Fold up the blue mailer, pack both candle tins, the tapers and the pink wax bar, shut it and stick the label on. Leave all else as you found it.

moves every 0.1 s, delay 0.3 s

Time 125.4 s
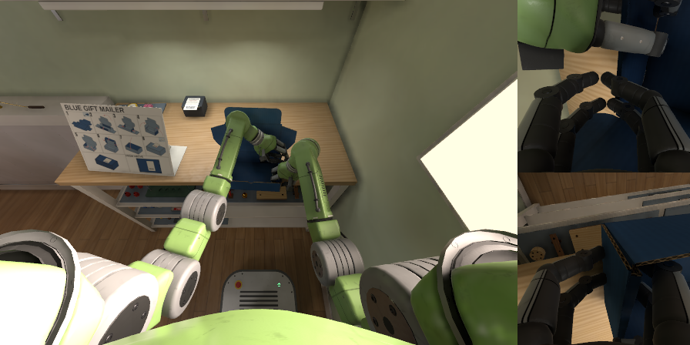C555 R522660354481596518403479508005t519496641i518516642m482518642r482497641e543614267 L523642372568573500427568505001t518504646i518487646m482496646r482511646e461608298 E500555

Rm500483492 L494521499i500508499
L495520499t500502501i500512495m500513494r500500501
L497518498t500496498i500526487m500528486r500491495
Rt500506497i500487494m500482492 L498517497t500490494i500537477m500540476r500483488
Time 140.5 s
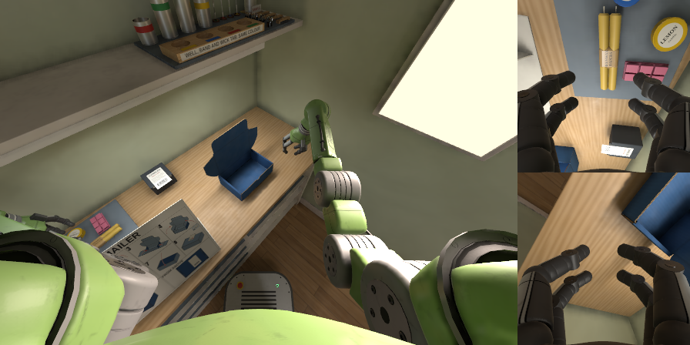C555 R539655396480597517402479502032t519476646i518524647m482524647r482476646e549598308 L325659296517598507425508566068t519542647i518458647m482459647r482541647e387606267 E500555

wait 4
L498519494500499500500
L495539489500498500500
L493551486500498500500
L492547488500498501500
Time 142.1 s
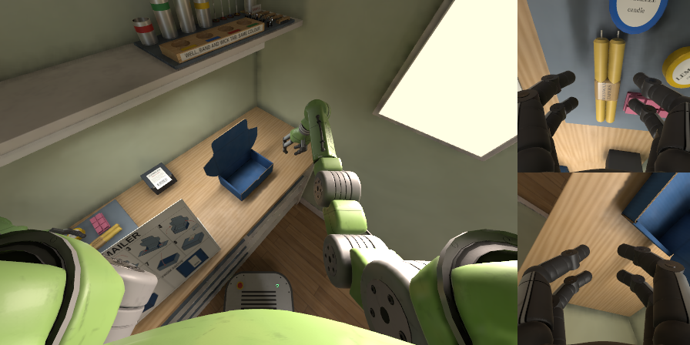C555 R539655396480596517402479502032t519476646i518524647m482524647r482476646e549598308 L322680292517598507423509563068t519542647i518458647m482459647r482541647e385610265 E500555

L500524499
L500521499
L501514499
hold
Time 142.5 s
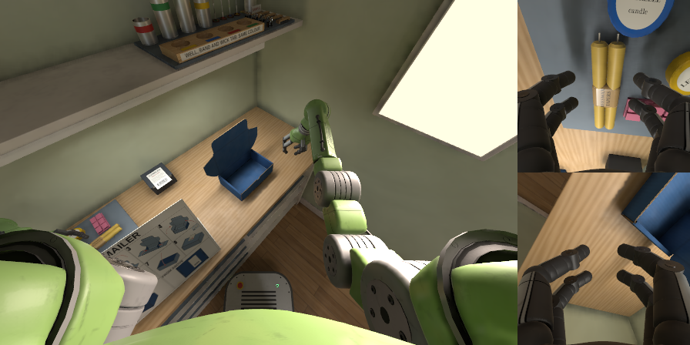C555 R539655396480597517402479502032t519476646i518524647m482524647r482476646e549598308 L321685292517598507423509563068t519542647i518458647m482459647r482541647e384610265 E500555

hold
hold
Lt500497500i500503500m500503500r500497500
Lt500495500i500505500m500505500r500495500
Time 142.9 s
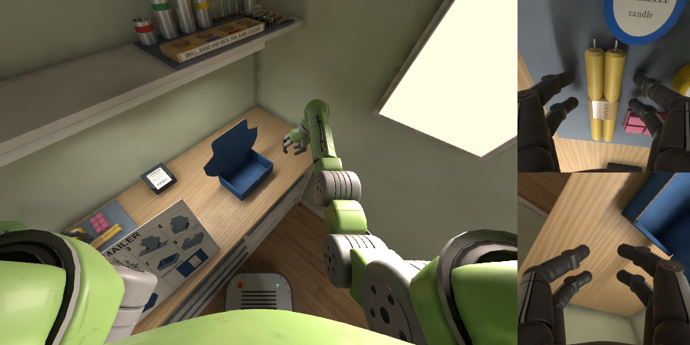C555 R539655396480597517402479502032t519476646i518524647m482524647r482476646e549598308 L321690292517598507423509563068t519542647i518458647m482459647r482541647e382609266 E500555

R501499499 L501498499
Lt500495500i500505500m500505500r500495500
Lt500495500i500505500m500505500r500495500
Lt500495500i500505500m500505500r500495500
Lt500495500i500505500m500505500r500495500
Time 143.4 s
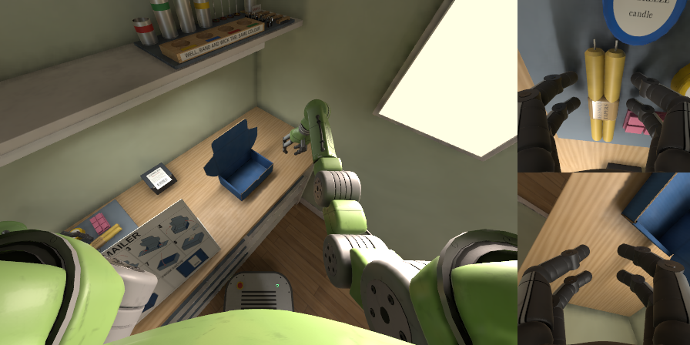C555 R539655396480597517402479502032t519476646i518524647m482524647r482476646e549598308 L321690292517598507423509563061t519538647i518462647m482462647r482538647e383609266 E500555

Lt500495500i500505500m500506500r500494500
Lt500495500i500505500m500506500r500494500
Lt500495500i500506500m500506500r500494500
Lt500495500i500506500m500502500r500494500
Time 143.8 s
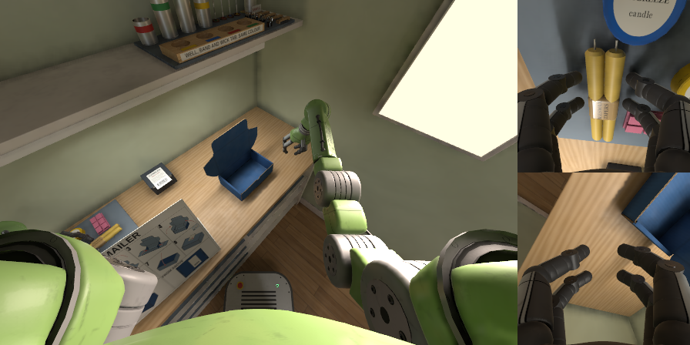C555 R539655396480597517402479502032t519476646i518524647m482524647r482476646e549598308 L321690292517598507423509563050t519533647i518467647m482467647r482533647e382609266 E500555

Lt500499500i500506500r500499500
Lt500497499i500504499m500506498r500495498
Lt500493498i500511497m500513497r500488497
Lt500488496i500516494m500519494r500482494
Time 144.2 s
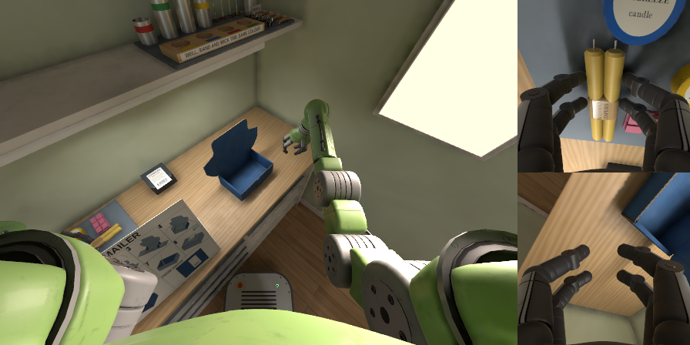C555 R539655396480597517402479502032t519476646i518524647m482524647r482476646e549598308 L321690292517598507423509563040t519528647i518472647m482471647r482528647e382609266 E500555

Lt500487496i500517494m500519494r500481494
L502496499
L502485499
L501471499
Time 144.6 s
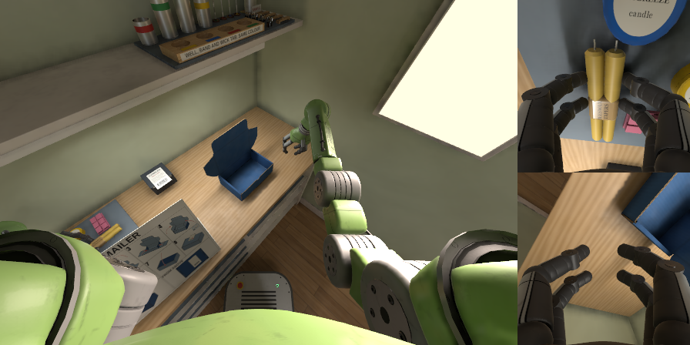C555 R539655396480597517402479502032t519476646i518524647m482524647r482476646e549598308 L321690292517598507423509563037t519527646i518474646m482473647r482527647e382609266 E500555

L501456499
L503449501
L512453510500500499500
L521462521
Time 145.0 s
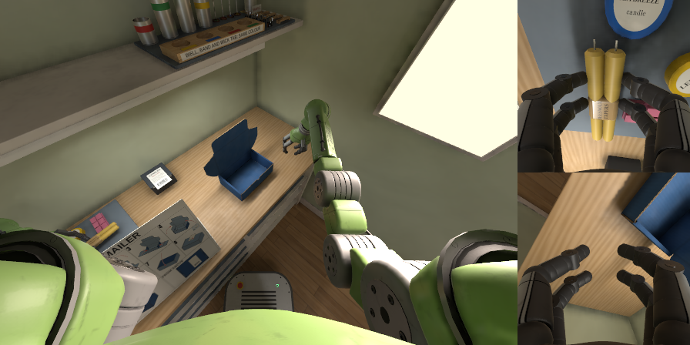C555 R539655396480597517402479502032t519476646i518524647m482524647r482476646e549598308 L321682292517598507423508563037t519527646i518474646m482473647r482527647e384610265 E500555

L531472530
L535477536500501498500
L538480538
L538479539499500498500
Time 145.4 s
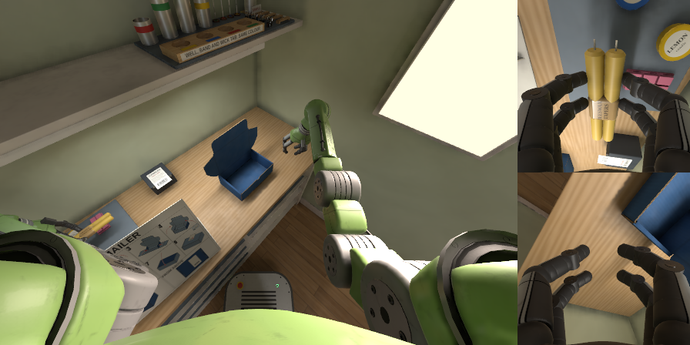C555 R539654396480597517402479502032t519476646i518524647m482524647r482476646e549598308 L326665297516598507423508563037t519527646i518474646m482473647r482527647e388610267 E500555

L538479538499500498500
L538480538
L539481537500501498500
L541483534500503498500
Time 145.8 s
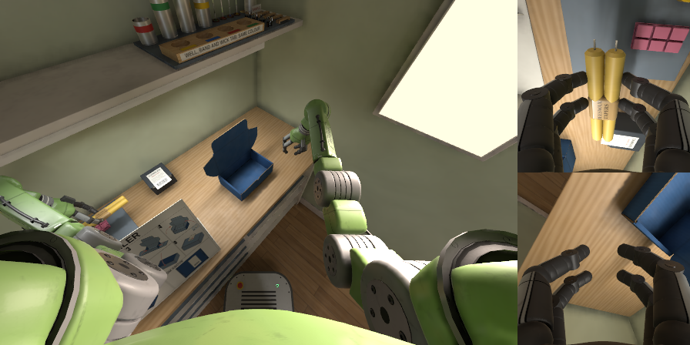C555 R539655396480597517402479502032t519476646i518524647m482524647r482476646e549598308 L341657313518598506423510563036t519527646i518474646m482473647r482527647e397609272 E500555

L547488527500508499500
L552494520500513499500
L555497516500516500500
L556498516501517500500
